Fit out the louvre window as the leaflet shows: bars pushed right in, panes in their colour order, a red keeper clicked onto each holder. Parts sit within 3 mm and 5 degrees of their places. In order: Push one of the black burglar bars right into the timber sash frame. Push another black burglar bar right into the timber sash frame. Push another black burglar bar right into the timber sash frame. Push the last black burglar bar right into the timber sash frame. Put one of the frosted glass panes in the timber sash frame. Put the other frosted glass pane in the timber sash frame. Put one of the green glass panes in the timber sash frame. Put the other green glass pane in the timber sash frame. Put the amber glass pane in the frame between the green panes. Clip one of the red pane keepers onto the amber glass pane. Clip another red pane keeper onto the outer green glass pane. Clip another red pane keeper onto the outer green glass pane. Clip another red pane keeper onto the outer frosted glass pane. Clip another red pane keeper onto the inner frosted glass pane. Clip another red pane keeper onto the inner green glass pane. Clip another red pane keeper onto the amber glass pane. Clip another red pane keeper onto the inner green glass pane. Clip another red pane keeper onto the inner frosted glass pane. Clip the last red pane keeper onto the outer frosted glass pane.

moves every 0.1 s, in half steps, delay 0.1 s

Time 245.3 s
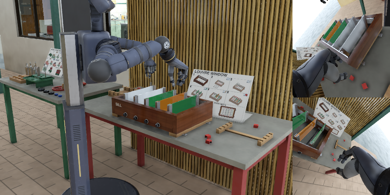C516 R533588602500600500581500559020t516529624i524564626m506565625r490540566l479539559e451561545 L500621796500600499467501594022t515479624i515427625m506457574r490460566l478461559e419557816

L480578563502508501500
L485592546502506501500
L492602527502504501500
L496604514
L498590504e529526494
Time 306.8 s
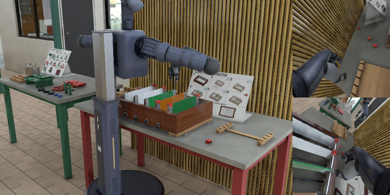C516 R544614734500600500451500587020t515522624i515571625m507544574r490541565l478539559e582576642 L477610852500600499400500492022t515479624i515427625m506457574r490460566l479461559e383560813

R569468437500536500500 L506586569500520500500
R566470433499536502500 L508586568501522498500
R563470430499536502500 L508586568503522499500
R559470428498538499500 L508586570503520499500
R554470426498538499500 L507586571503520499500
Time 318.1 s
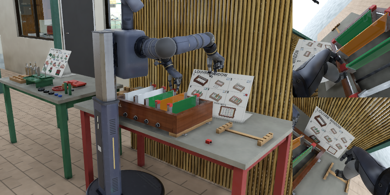C516 R588588658500600500565500576020t515522624i515571625m507544574r490541565l479539559e518544581 L543629733499600501428498570018t515476624i515430625m507456565r490458558l478459552e491578821

L500496500t500502500i500498500m499500506r500500502
L499468502r500500502l500500502e506470505
L500440509500496500500m500500502e506450511
L502442534500486500500r500500502
L506466560500476500500r500500502l501500501
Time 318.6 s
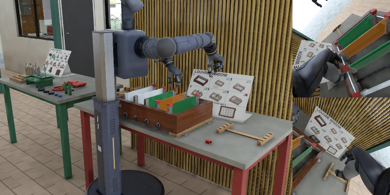C516 R588588658500600500565500576020t515522624i515571625m507544574r490541565l479539559e518544581 L543622733499600501427498569023t515479624i515427625m506456574r490459564l478461558e491573823

L510506579500470500500
L515540586500468500500r500501501l500500501
L524556586500468500500
L533556581500468500500
L541552578501468498500
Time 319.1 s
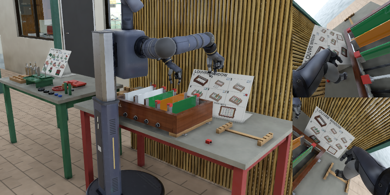C516 R588588658500600500565500576020t515522624i515571625m507544574r490541565l479539559e518544581 L546624753499600501412499547023t515480624i515427625m506456574r490460566l478461559e478573830

L548550577501470498500
L553546575501472498500e494512499
L559544573501472498500e504508495
L563544569501474498500e516512490
L567542564500474500500e522514486
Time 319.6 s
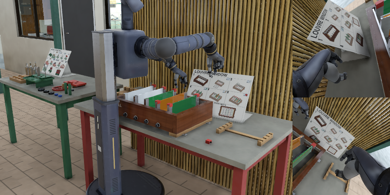C516 R588588658500600500565500576020t515522624i515571625m507544574r490541565l478539559e518544581 L560637774499600500402499521023t515480624i515427625m506456574r490460566l478461559e475578830

L573538562500476500500e531514481
L575536561501478498500e535512476
L574538560501478498500e539516472
L573538558501478498500e543514469
L557546544501482498500e536516470
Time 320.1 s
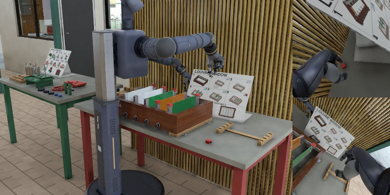C516 R588588658500600500565500576020t515522624i515571625m507544574r490541565l479539559e518544581 L579647792499600500400499499023t515480624i515427625m506456574r490460566l478461559e483583824

L537550526502490496500e525518474
L517536510501496498500
hold
hold
hold
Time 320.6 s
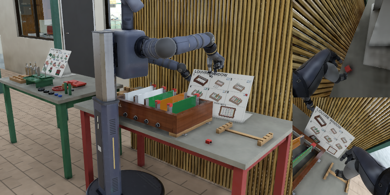C516 R588588658500600500565500576020t515522624i515571625m507544574r490541565l479539559e518544581 L588656798499600500401499490023t515480624i515427625m506456574r490460566l478461559e489586819

hold
L502522501501498498500
L503540499
L501540498
L501532498
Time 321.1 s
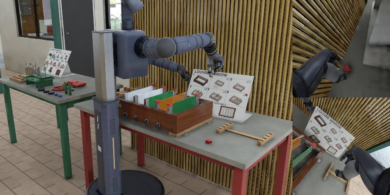C516 R588588658500600500565500576020t515522624i515571625m507544574r490541565l479539559e518544581 L588660798500600500401500489023t515480624i515427625m506456574r490460566l478461559e490589817

L501530498
L500528500
L499516502
hold
hold
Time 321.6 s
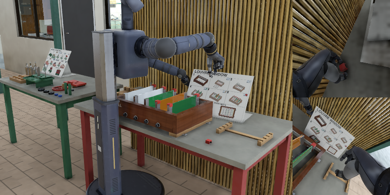C516 R588588658500600500565500576020t515522624i515571625m507544574r490541565l479539559e518544581 L588667798500600500401500489023t515480624i515427625m506456574r490460566l478461559e490592815

Lt500497500i499504500
Lt500496500i499505500
Li500505500
Lt500497501i500506500
Lt500497501i500506500
Lt500496500i500506500
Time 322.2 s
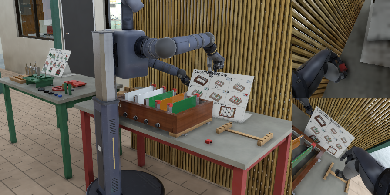C516 R588588658500600500565500576020t515522624i515571625m507544574r490541565l479539559e518544581 L588667798500600500401501489016t515476624i515432626m506456574r490460566l478461559e490592815

Lt500494500i501506500
Lt500494500i501506500
Lt500493498i501507498
Lt502480493i503520492m500500498r500499498l501500498
Lt504468486i506531484m500500497r500500497
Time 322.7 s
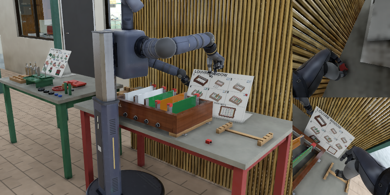C516 R588588658500600500565500576020t515522624i515571625m507544574r490541565l479539559e518544581 L588667798501600500401501489010t515472625i516438626m506456574r490460566l478461559e490592815

Lt504465484i507533482m500500497r500500497l501500497
Lt504464484i507534482m500500497r500500497
Lm500500497r500500497l501500498
Lm500500497r500500497l500500498
Lm500500497r500500497l500500498
hold
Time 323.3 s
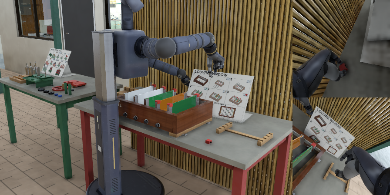C516 R588588658500600500565500576020t515522624i515571625m507544574r490541565l479539559e518544581 L588667798500600500401500489008t515471624i516440625m506456568r490460560l479460555e490592815

L500496500m500500497r500499497l500499498
L499466497
L494432495t505464484m500500497l500499498
L483412490500504500500e482452540
L470410480499508502500m500499498r500499499l500499499e477452540
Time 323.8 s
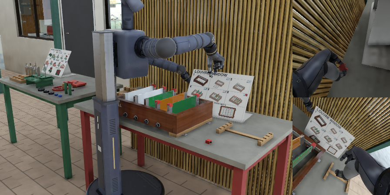C516 R588588658500600500565500576020t515522624i515571625m507544574r490541565l479539559e518544581 L587657797501600500401501489008t515471624i516440625m506456564r490459557l478459552e489589818

L453420468499510502500e469458539
L439434455500514500500e464464536
L428452447500516500500r499498499
L421466442499518502500
L419474441499520502500
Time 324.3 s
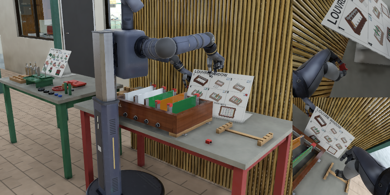C516 R588588658500600500565500576020t515522624i515571625m507544574r490541565l479539559e518544581 L574639788501600501400501500008t515471624i516440625m506455563r490458556l478458551e480580827

L420478439499520502500
L423478434499520502500e476488513
L428478427499522502500e487486509
L439474421499526502500
L451472416499526502500
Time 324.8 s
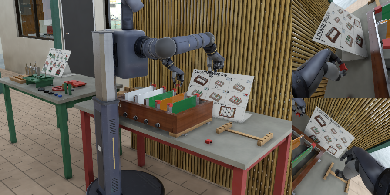C516 R588588658500600500565500576020t515522624i515571625m507544574r490541565l479539559e518544581 L552631768501600500402501521008t515471624i516440625m506455563r490457556l478458551e472578832

L465470409499528502500
L480466405499530502500
L498464404502530501500
L513466405500530500500e583474459
L527468407499530502500
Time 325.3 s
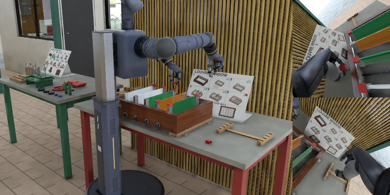C516 R588588658500600500565500576020t515522624i515571625m507544574r490541565l479539559e518544581 L546621743501600501411500546008t515471624i516440625m506455563r490457556l478458551e483576827

L537468409499528502500
L545476411500526500500
L548490419498524499500
L536524442498518499500
L521550468498512499500
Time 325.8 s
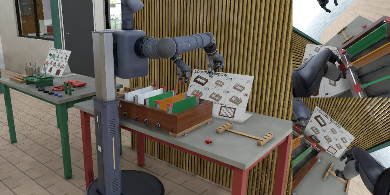C516 R588588657500600500565500576020t515522624i515571625m507544574r490541565l479539559e518544581 L557615720500600500425500566008t515471624i516440625m506455563r490457556l478458551e505571811

L508542488
hold
hold
hold
hold
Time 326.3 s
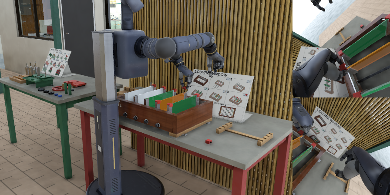C516 R588588658500600500565500576020t515522624i515571625m507544574r490541565l479539559e518544581 L559622717500600500428500569008t515471624i516440625m506455563r490457556l478458551e507575807

hold
hold
L501516498500498500500
L502530496499496502500
L501532498
L502528501
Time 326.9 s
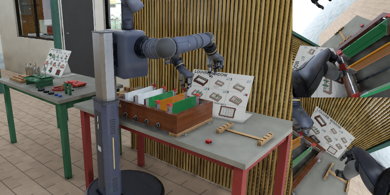C516 R588588658500600500565500576020t515522624i515571625m507544574r490541565l479539559e518544581 L559625717500600500427500568008t515471624i516440625m506455563r490457556l478458551e507577806

L499526502
L499524502e500500500
L500524500e500502500
L500526500
L499526502
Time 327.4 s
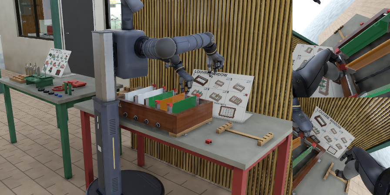C516 R588588658500600500565500576020t515522624i515571625m507544574r490541565l479539559e518544581 L559630717500600499426501568008t515471624i516440625m506455563r490457556l478458551e506579806

L499522502
L500508500
L500494500
L500492500
hold
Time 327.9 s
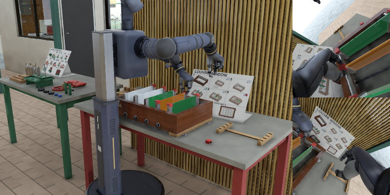C516 R588588658500600500565500576020t515522624i515571625m507544574r490541565l479539559e518544581 L559630717499600500426500568008t515471624i516440625m506455563r490457556l478458551e506579806

hold
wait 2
Lt503472490i505527488
Lt501490497i502509497
Lt500501500i500499500
Lt500502500i500498500
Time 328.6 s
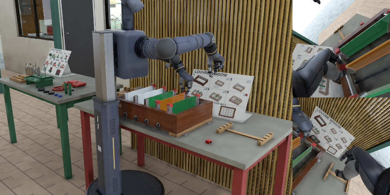C516 R588588658500600500565500576020t515522624i515571625m507544574r490541565l479539559e518544581 L559630717499600499426500568009t515471624i516439625m506455563r490457556l478458551e506579806

Lt500503500i499497500
Lt500503500i499496500
Lt500506500i499492500m500502503r500502504l501502502
L499504502t500504500m500501504r500501503l501503503
Lt500502500m500501508r500502507l500502505
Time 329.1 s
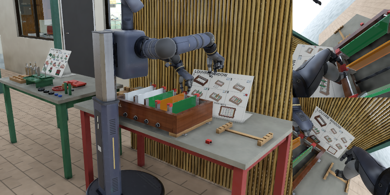C516 R588588658500600500565500576020t515522624i515571625m507544574r490541565l479539559e518544581 L559629717499600499426500568017t515477625i515433626m506455563r490457557l478459552e506579806

Lt500499500r500500504l500501504
L499496502t500501500i500498500m500500506r500500502
L497466507500504500500t500501500m500500503r500500502l501500502
L493440519500510500500m500500502l501500502
L488456541500522500500m500500502r500500502
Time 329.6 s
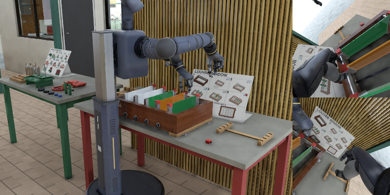C516 R588588658500600500565500576020t515522624i515571625m507544574r490541565l479539559e518544581 L559625717499600499427500568022t515479625i515427626m506457573r490459563l478461557e506577807

L481490560500534500500r500500502l500500502
L479516570500540500500
L478528571500540500500r500501501
L479534570499540502500r500501501
L479534570499540502500
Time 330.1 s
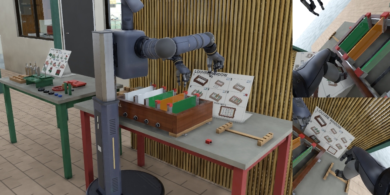C516 R588588658500600500565500576020t515522624i515571625m507544574r490541565l479539559e518544581 L554622733500600500450500587022t515479625i515427626m507457574r490459566l478461560e497573818

L479532570500540500500
L479532570501540498500
L479534570500540500500e473506516
L479532570502540501500
L480532568502540501500
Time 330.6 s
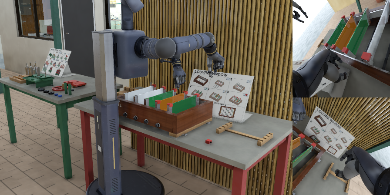C516 R588588658500600500565500576020t515522624i515571625m507544574r490541565l479539559e518544581 L548631751500600499485501599022t515479625i515427626m507457574r490460566l478461560e486577825

L478534567500540500500
L479532570500540500500
L479532570500538500500
L479532570500538500500
L479532570502540501500e499494502
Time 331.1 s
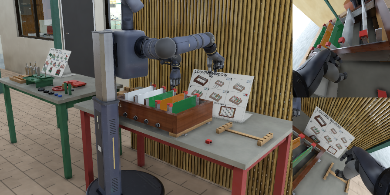C516 R588588658500600500565500576020t515522624i515571625m507544574r490541565l479539559e518544581 L543639770500600499522501598022t515479625i515427626m507457574r490460566l478461560e482580826

L480532568502540501500e502492501
L480532568503540499500e502496501
L479534570501540498500e502498501
L480534568500538500500
L484544554502530501500
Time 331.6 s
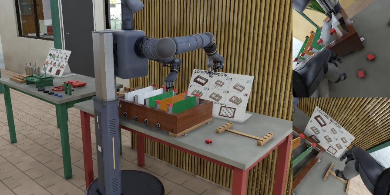C516 R588588658500600500565500576020t515522624i515571625m507544574r490541565l478539559e518544581 L537647789500600500556500583022t515479625i515427626m507457574r490460566l478461560e481580827

L489552539502522501500
L495536520500514500500
L497514505
L500504500
hold
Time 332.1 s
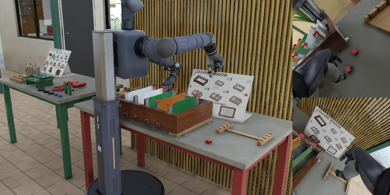C516 R588588658500600500565500576020t515522624i515571625m507544574r490541565l479539559e518544581 L534656798500600499570501571022t515479625i515427626m507457574r490460566l478461560e482583825

hold
hold
L501520503502498501500
L501538503
L500542500
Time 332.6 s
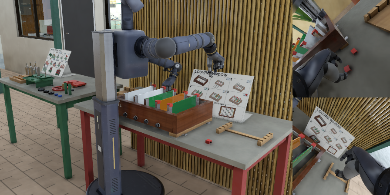C516 R588588658500600500565500576020t515522624i515571625m507544574r490541565l479539559e518544581 L534659798500600500569500572022t515479625i515427626m507457574r490460566l478461560e483584824

L500534500501500498500
L500528500
L500526500
L500516500
hold
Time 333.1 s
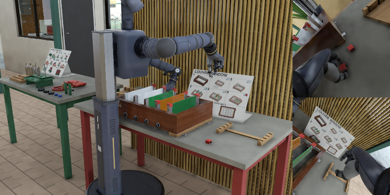C516 R588588658500600500565500576020t515522624i515571625m507544574r490541565l479539559e518544581 L534667798500600501569499572022t515479625i515427626m507457574r490460566l478461560e484588822

L500502500
Lt500494500i500506500
hold
Li500506500
Lt500495500i500506500
Lt500495500i500506500
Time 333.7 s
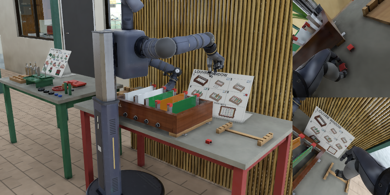C516 R588588658500600500565500576020t515522624i515571625m507544574r490541565l479539559e518544581 L534667798500600501569499572014t515474625i515433626m507457574r490460566l478461560e484588822

Lt500495500i501506500
Lt500499499i500503499
Lt501486496i502515495m500500498r500500498l501499498
Lt503473489i505527488m500500497r500500497
Lt504464484i507534483m500500497r500500497l501500497
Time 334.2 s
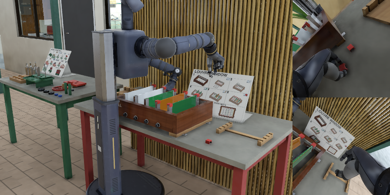C516 R588588658500600500565500576020t515522624i515571625m507544574r490541565l479539559e518544581 L534667798500600501569499572008t515471624i515438625m507457573r490460565l479461559e484588822

Lm500500497r500500497l501500497
Li507534483m500500497r500500497
Lm500500497r500500497l500500498
Lm500500497r500500497l500500498
hold
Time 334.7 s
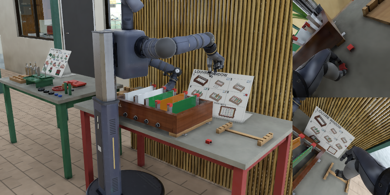C516 R588588658500600500565500576020t515522624i515571625m507544574r490541565l479539559e518544581 L534667798500600501569499572007t515469624i515438625m507456569r490460561l479461555e484588822

L501486494500496500500m500500497r500499497l500499498
L503454479500490500500e492474518
L506436463500480500500m500500497l500499498e487468523
L508440444500468500500e485476519
L510446434499462502500m500499498r500499499l500499499e487484514
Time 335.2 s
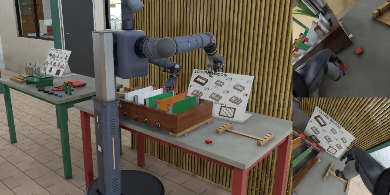C516 R588588658500600500565500576020t515522624i515571625m507544574r490541565l479539559e518544581 L535657792500600501561499579007t515469624i515438625m507456565r490459557l478459552e482585824

L512448431497460501500e488486512
L510450430498462499500
L510450430500462500500r499499499
L512448431500460500500
L510448430498460499500
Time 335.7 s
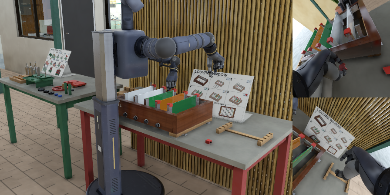C516 R588588658500600500565500576020t515522624i515571625m507544574r490541565l479539559e518544581 L538642773500600501528499596007t515469624i515438625m507455563r490458556l478459551e479581827

L510448430498460499500
L510448430500462500500e509474504
L510448430500462500500e517470501
L510450430498460499500e519474498
L512450431498460499500e525472494
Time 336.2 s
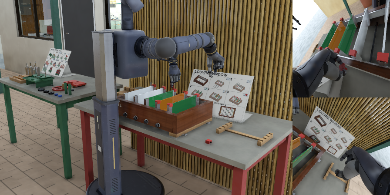C516 R588588658500600500565500576020t515522624i515571625m507544574r490541565l479539559e518544581 L541627754500600501492499600007t515469624i515438625m507455563r489458556l478459551e482576828

L510448430498460499500
L510448430497460501500
L510448430499460502500
L510450430500462500500
L510452430500462500500
